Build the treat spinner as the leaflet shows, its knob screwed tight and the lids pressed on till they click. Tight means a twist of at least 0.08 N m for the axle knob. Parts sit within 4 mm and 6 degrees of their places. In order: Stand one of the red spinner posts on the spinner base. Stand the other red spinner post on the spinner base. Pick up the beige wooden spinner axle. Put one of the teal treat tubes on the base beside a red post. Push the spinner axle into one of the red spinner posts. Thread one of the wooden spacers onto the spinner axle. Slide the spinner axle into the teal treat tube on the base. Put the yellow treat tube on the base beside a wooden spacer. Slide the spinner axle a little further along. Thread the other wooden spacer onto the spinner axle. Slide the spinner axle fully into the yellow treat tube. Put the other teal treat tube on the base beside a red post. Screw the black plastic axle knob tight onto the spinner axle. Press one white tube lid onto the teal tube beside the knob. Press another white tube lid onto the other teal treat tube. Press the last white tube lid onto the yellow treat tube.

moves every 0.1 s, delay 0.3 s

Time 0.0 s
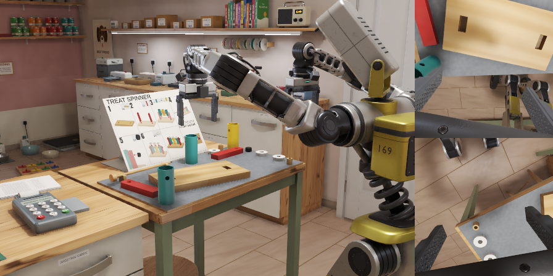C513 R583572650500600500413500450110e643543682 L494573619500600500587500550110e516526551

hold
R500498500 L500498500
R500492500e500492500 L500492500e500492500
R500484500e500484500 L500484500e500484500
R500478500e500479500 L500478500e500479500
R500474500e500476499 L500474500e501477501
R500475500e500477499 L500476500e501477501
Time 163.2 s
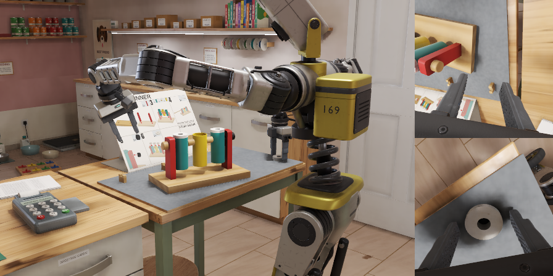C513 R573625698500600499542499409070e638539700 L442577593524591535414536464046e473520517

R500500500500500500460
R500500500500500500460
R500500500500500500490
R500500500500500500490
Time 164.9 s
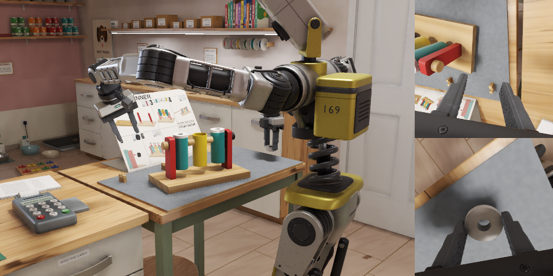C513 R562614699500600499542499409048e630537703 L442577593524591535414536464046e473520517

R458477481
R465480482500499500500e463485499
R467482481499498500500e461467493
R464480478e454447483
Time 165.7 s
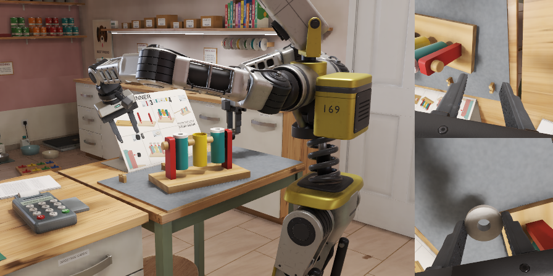C513 R525594685501600499546499411048e590518704 L442577593524591535414536464046e473520517

R459478461e459483466
R461479457e462485463
R465482454500499501500e466486460
R474489450500498501500e471482455
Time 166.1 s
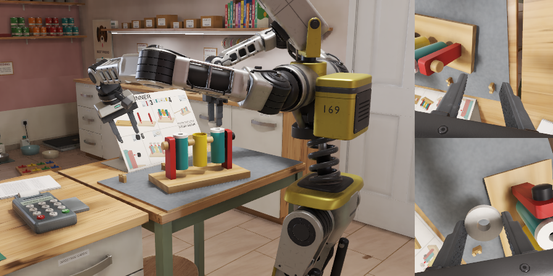C513 R507584671501600500548499412048e571503691 L442577593524591535414536464046e473520517

R485497447e478479451
R499504456500499500500e488480458
R509509471500499500500e497484471
R509508487e501490486
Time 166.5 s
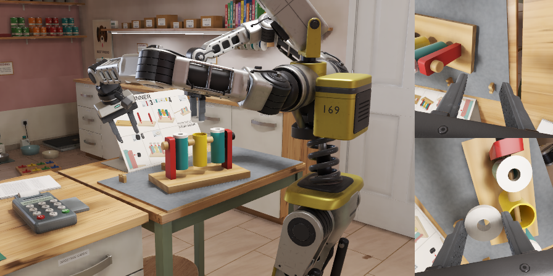C513 R492576651501600500549500413048e556497673 L442577593524591535414536464046e473520517

Re501496496
R501500500
hold
R501500500499500501500
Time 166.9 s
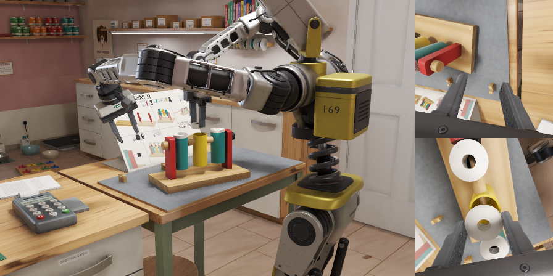C513 R494579637500600500550500414048e553490660 L442577593524591535414536464046e473520517

R501503500497500506500e507495504
R502506501495500511500
R503507500492499515500e518490512
R502505500491499516500
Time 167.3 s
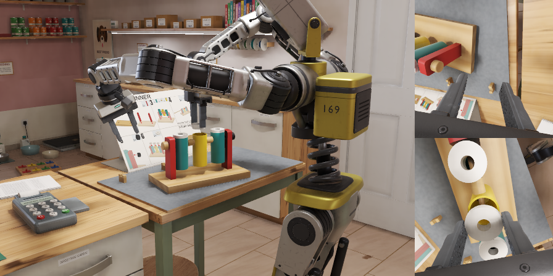C513 R494579637500600499550499414048e553489660 L442577593524591535414536464046e473520517

R501504500493500513500
R500505501495500508500
R500505501497500504500
R501504501
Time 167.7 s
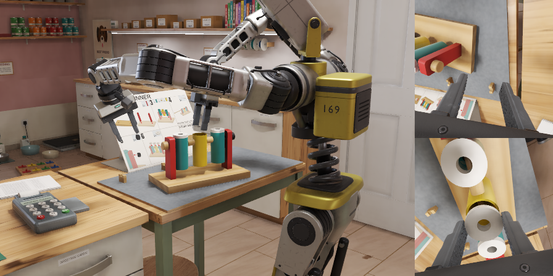C513 R495582637481597489551500414048e560486664 L442577593524591535414536464046e473520517

hold
R502501500
R501501501503500496500
R500502501505500492500
